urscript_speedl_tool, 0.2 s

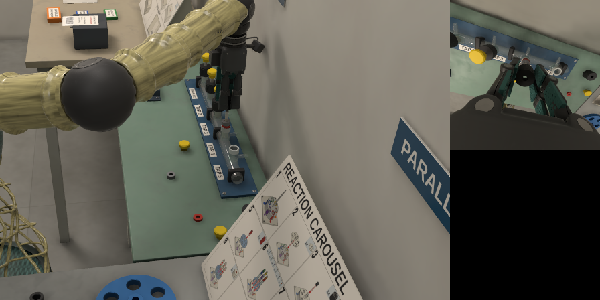R 53 723 1241, 0 100 0, 21 0 -98, 30. Camera 881, 4 58 82, 100 -7 0

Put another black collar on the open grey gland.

speedl(in_tool([0.003, 0.001, 0.013, 0.00, 0.00, 0.00]), a=5)
rq_move(196)
